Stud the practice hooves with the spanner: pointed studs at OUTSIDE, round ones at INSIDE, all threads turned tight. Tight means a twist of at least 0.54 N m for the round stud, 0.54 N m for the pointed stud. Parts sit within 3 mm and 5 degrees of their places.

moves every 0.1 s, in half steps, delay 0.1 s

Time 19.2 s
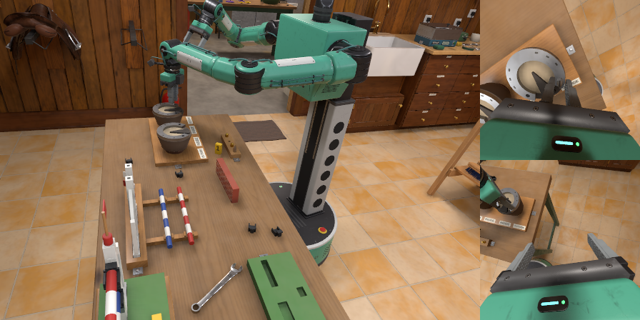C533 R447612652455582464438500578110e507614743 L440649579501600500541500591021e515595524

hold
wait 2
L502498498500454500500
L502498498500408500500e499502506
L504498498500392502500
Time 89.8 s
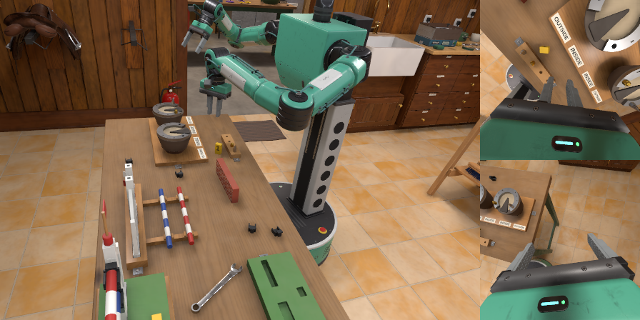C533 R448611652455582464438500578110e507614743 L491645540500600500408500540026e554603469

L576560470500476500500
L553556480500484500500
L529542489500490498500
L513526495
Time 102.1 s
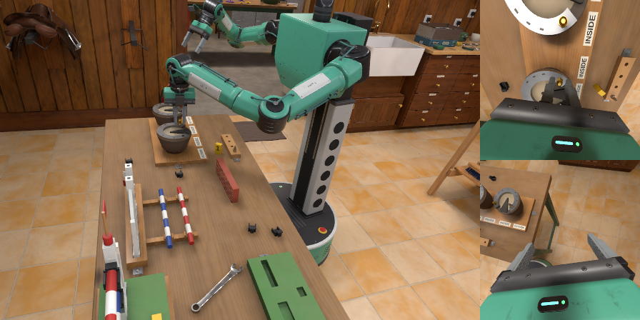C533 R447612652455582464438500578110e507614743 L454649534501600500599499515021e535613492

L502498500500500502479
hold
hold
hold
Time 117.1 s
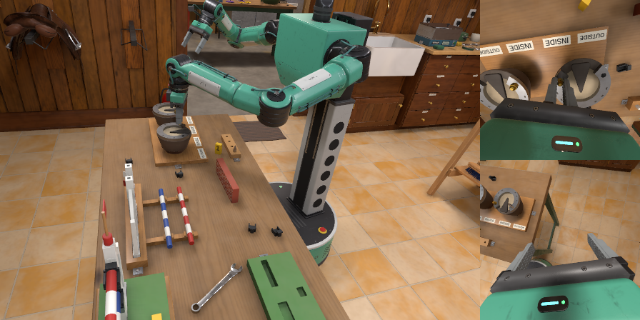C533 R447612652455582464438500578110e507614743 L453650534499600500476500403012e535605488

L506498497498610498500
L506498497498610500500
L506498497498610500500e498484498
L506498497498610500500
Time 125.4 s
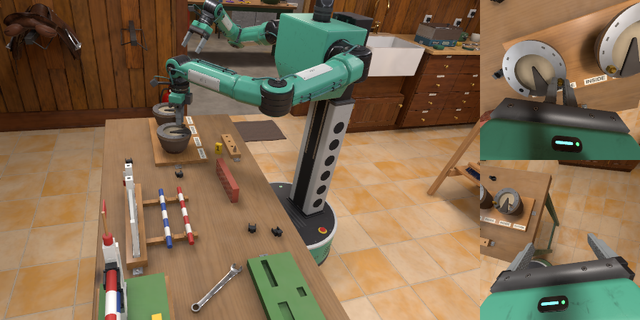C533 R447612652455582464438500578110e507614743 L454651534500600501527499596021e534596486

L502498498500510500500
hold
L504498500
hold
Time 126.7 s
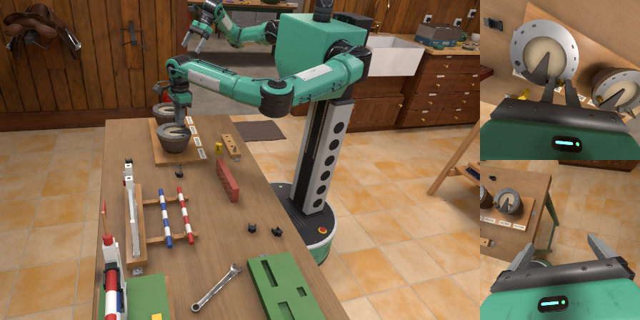C533 R447612652455582464438500578110e507614743 L454651534500600500431500573021e534598486

L502498498500392500500e497508506
L504498498500392500500
L504498500500392500500
L502500498500390500500e497510506
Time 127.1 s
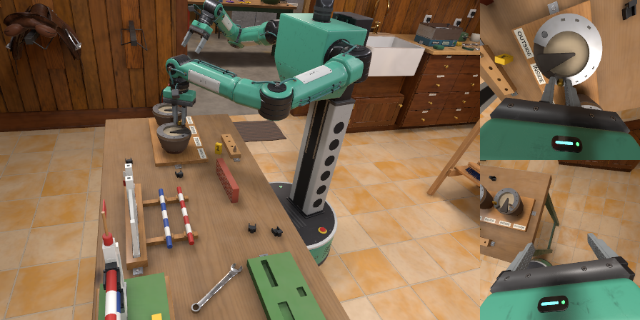C533 R447612652455582464438500578110e507614743 L454651534500600500400500498021e534601487

L502498498500390500500
L504498498502392500500
L504498500502396500500e500510504
L502498498500414500500
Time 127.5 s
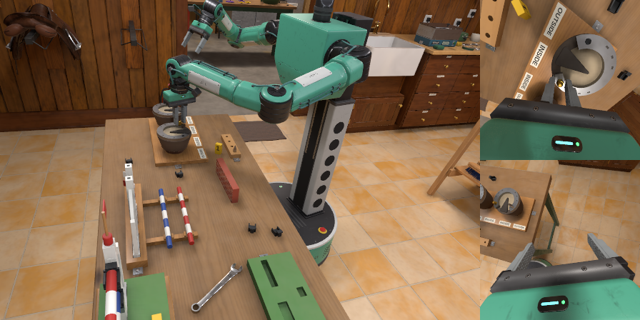C533 R447612652455582464438500578110e507614743 L454651534500600501434501425021e535603487

L502498500500438500500
L502500500500466500500
hold
L504498498
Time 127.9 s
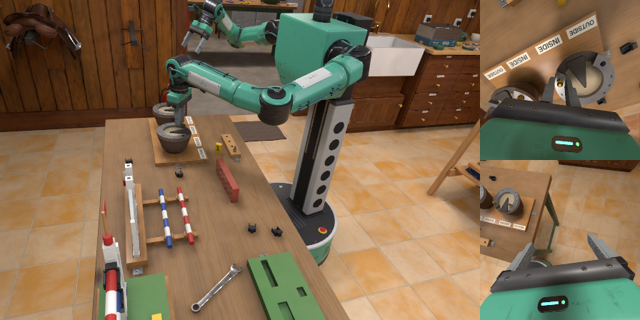C533 R447612652455582464438500578110e507614743 L453651534500600500469500405021e534604488

L504496498500500500479
hold
hold
L502498498
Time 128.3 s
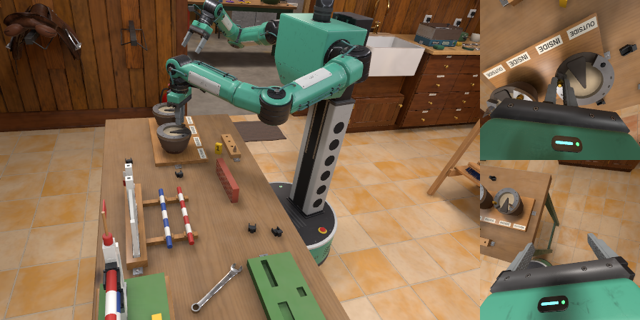C533 R448612652455582464438500578110e507614743 L454651534500600500469500405012e534604488

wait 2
L502498498500548500500
L502498498500594500500
L502498500500606502500e498484498
L502498500500608502500
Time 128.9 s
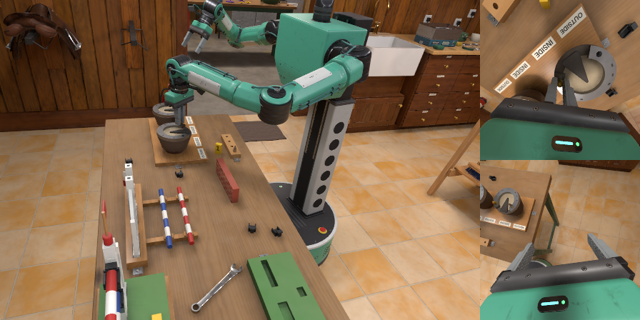C533 R447612652455582464438500578110e507614743 L454651534500600500430501429012e535602487

L502498500500610500500
L504498500500608500500
L504498500500608502500
L504498500500608500500e498486500
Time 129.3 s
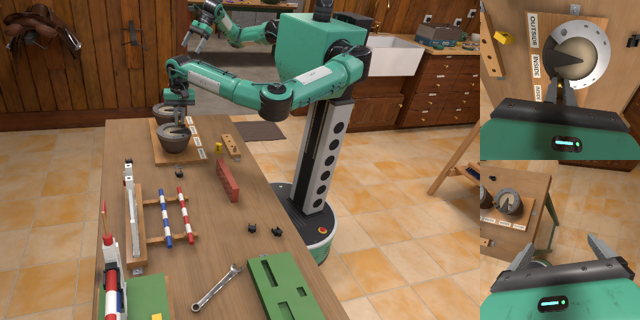C533 R447612652455582464438500578110e507614743 L453651533500600501400500504012e534600487

L506498501498598500500
L506498501498582500500
L506498501500562500500
L506498501500544500500
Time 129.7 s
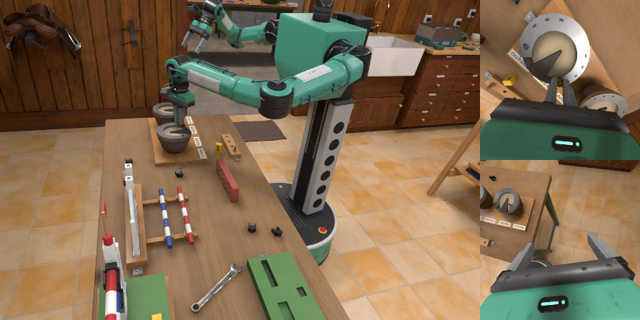C533 R447612652455582464438500578110e507614743 L453651534500600500425500567012e534598486

L506498501500522500500
hold
hold
L504498498500500500500
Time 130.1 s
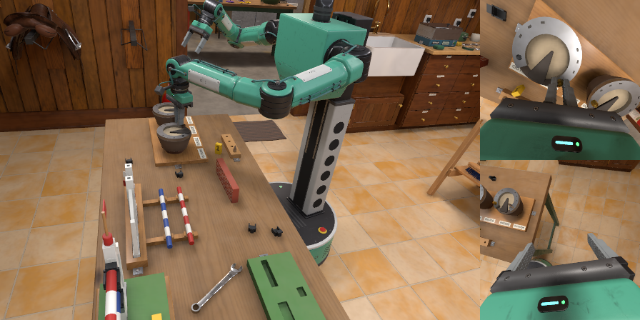C533 R447612652455582464438500578110e507614743 L453651534499600500436499577012e534598486

hold
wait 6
L504498498500500500514
hold
hold
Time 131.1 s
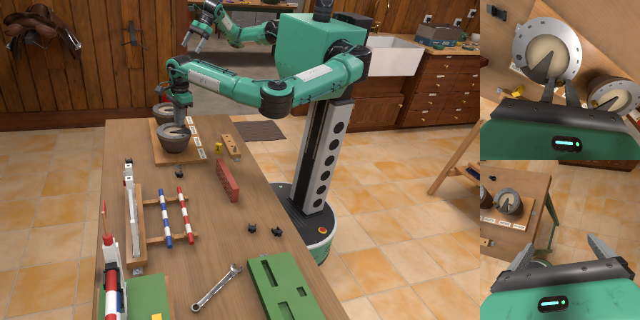C533 R448611652455582464438500578110e507614743 L453651533499600500436500577026e534598486

hold
hold
L506486501
L512466499500496498500
L533452494500490498500
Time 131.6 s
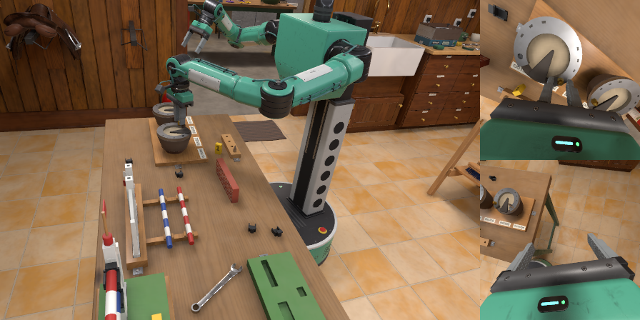C533 R447612652455582464438500578110e507614743 L454647534500600500435500576026e535597486

L564448489500482500500
L588460484500474500500
L599482481500470500500
L603502479502468500500e567508443
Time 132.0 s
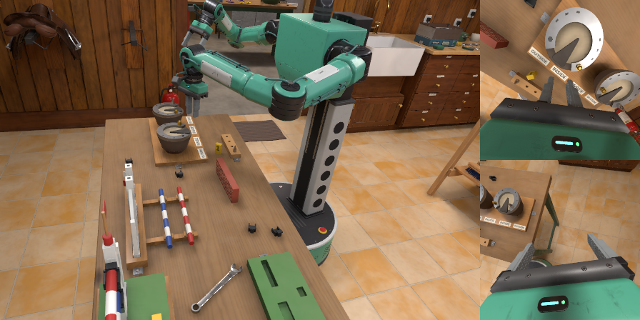C533 R448611652455582464438500578110e507614743 L471640531500600500422500563026e545595475

L603514481502468500500
L600524483500468498500
L598534483500468498500
L595546482500470498500
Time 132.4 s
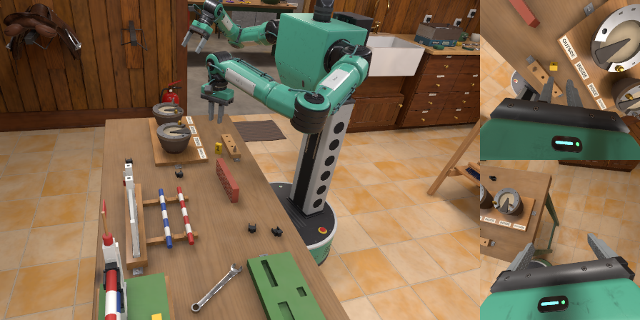C533 R447612652455582464438500578110e507614743 L493644527500600500409500542026e561599463

L588558484500472498500
L570558488500476500500
L543552493500482500500
L523540496500490498500
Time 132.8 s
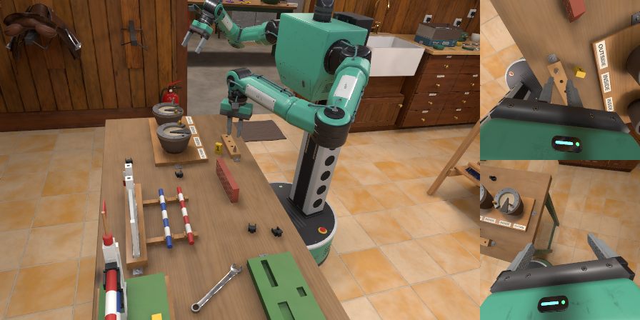C533 R448611652455582464438500578110e507614743 L508657524500600500403500525026e574606459

L510526499
L504514498
hold
hold
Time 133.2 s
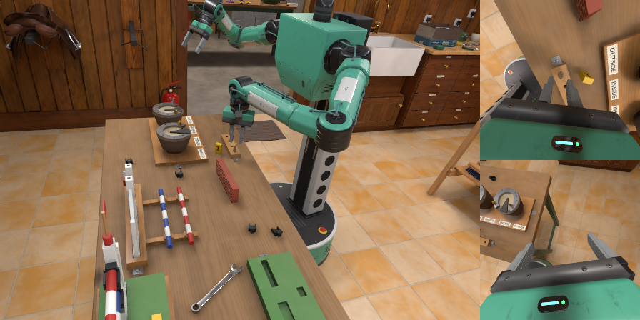C533 R447611652455582464438500578110e507614743 L509661524501600500403501524026e575607459

L502498500
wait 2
L502502498
L502512500500500502500
L502524500
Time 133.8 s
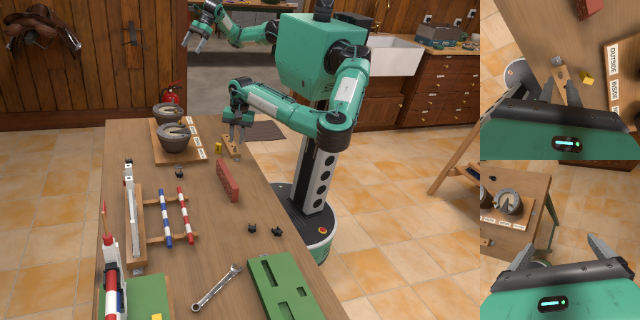C533 R448612652455582464438500578110e507614743 L509662524500600500403500524026e575608459

L502534500
L502538500e502512502
L502530498
L502518500
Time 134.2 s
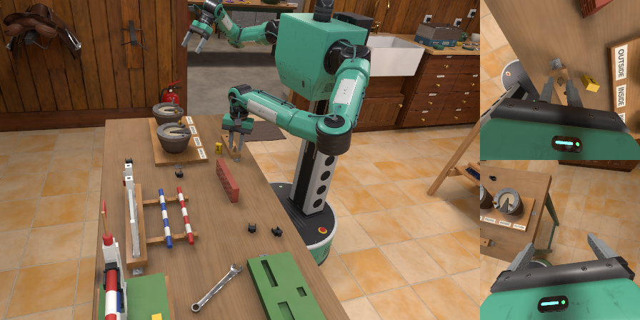C533 R447612652455582464438500578110e507614743 L509670524500600500403500524026e576611459

hold
hold
L502498498502500500474
hold
